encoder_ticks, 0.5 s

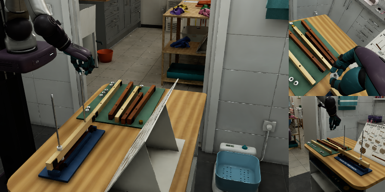R joints 37 24 -1 109 52 52 -94, 452 -144 250, -9 19 -98, 91 42 0, 8, tips 15 35 124, 23 57 125, 5 58 125, -10 43 56, -22 42 51. Torso joints 752. Base. Camera 1011 -1160 689, -26 86 -44, 96 28 0
2469,2318,2034,3291,2639,2636,973,8,15,35,124,23,57,125,5,58,125,-10,43,56,-22,42,51,752,0,0,2048

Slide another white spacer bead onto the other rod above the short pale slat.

2500,2332,1963,3124,2616,2694,1212,0,15,46,120,23,52,123,5,53,122,-10,43,56,-21,41,51,752,0,0,2048
